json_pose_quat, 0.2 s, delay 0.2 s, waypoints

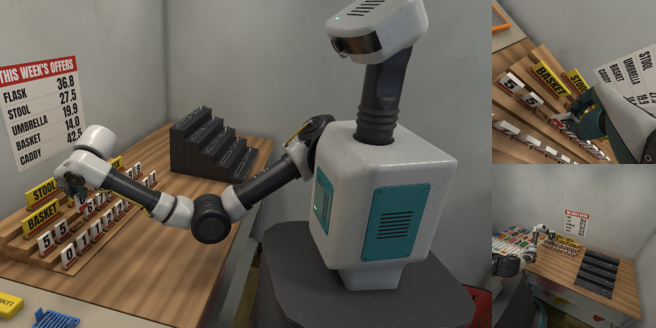R 645 -277 135, -7 -31 -95, 93 -36 5, 4, tips 15 37 124, 23 56 126, 6 56 125, -9 40 60, -21 40 54. Base. Camera 330 480 619, -15 -88 -44, -99 12 9
{"arm": {"position": [0.645, -0.277, 0.135], "rotation": [0.110, 0.817, 0.553, -0.117], "gripper": 0.004, "thumb": [0.015, 0.037, 0.124], "index": [0.023, 0.056, 0.126], "middle": [0.006, 0.056, 0.125], "ring": [-0.009, 0.040, 0.060], "little": [-0.021, 0.040, 0.054]}, "base": [0.000, 0.000, 0.000]}

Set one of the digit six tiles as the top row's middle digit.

{"arm": {"position": [0.607, -0.309, 0.159], "rotation": [0.116, 0.815, 0.557, -0.109], "gripper": 0.000, "thumb": [0.016, 0.048, 0.121], "index": [0.023, 0.050, 0.124], "middle": [0.006, 0.052, 0.123], "ring": [-0.010, 0.041, 0.058], "little": [-0.021, 0.040, 0.053]}, "base": [0.000, 0.000, -0.001]}
